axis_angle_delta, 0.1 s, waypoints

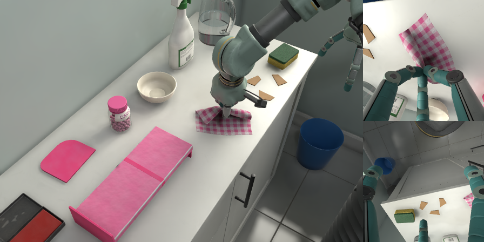R 444 84 975, 0 0 -100, 0 100 0, 142, tips 0 -82 147, 71 41 147, -71 41 147. L 460 403 873, 29 -10 -95, -91 30 -31, 0, tips 0 8 146, 6 -6 145, -6 -5 145. Camera -219 665 1593, 66 -13 -74, -19 -98 0

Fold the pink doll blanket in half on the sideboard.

right position: 0.1 0.0 0.0; rotation: 0.76 -0.51 -0.40 0.1
left position: -2.7 0.9 -1.2; rotation: 0.20 0.97 -0.14 4.2; gripper: 0.1; thumb: 0.0 -0.6 -0.3; index: -0.4 0.5 -0.3; middle: 0.4 0.4 -0.3
